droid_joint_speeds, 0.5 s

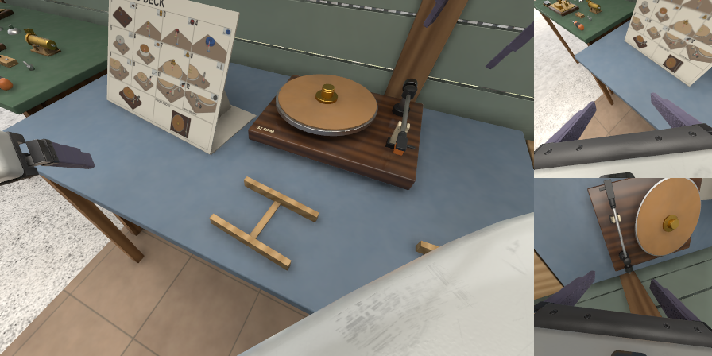R joints 98 82 -61 89 -102 109 -104, 433 -575 239, 32 -17 -93, 92 30 26, 128. L joints 84 51 -71 131 -125 92 74, 501 180 146, 67 -3 -74, -2 -100 2, 128. Torso joints 278. Base. Head -25 50. Camera 140 -33 423, 58 -27 -77, -42 -91 0

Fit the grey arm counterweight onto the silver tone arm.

done
